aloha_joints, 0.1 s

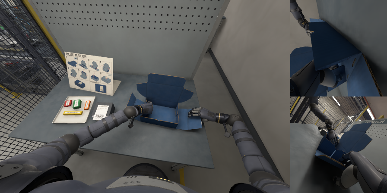R joints 10 35 -4 66 107 -77 -97, 483 -297 27, 19 50 -84, 30 79 54, 39, tips 13 22 124, 21 76 125, 4 76 125, -12 76 122, -27 78 110. L joints 26 25 -58 92 21 -32 -57, 558 24 28, 81 5 -58, 6 98 17, 0, tips 16 -40 123, 18 -53 126, 3 -49 124, -12 -45 120, -28 -48 109. Torso joints 824. Base. Head 4 51. Camera 124 7 680, 63 5 -78, 8 -100 0
[0.461, 0.435, -1.013, 1.602, 0.360, -0.564, -0.990, 0.00, 0.016, -0.040, 0.123, 0.018, -0.053, 0.126, 0.003, -0.049, 0.124, -0.012, -0.045, 0.120, -0.028, -0.048, 0.109, 0.175, 0.614, -0.062, 1.153, 1.875, -1.340, -1.698, 0.41, 0.013, 0.022, 0.124, 0.021, 0.076, 0.125, 0.004, 0.076, 0.125, -0.012, 0.076, 0.122, -0.027, 0.078, 0.110, 0.824, 0.000, 0.000, 0.000, 0.076, 0.889]

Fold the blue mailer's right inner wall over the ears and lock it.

[0.458, 0.429, -1.019, 1.569, 0.356, -0.540, -0.997, 0.00, 0.018, -0.067, 0.110, 0.019, -0.034, 0.118, 0.004, -0.043, 0.121, -0.012, -0.045, 0.120, -0.028, -0.048, 0.109, 0.117, 0.610, -0.025, 1.242, 1.899, -1.318, -1.681, 0.80, 0.015, -0.009, 0.122, 0.021, 0.084, 0.125, 0.004, 0.085, 0.125, -0.012, 0.085, 0.122, -0.027, 0.084, 0.110, 0.824, 0.000, 0.000, 0.000, 0.075, 0.889]
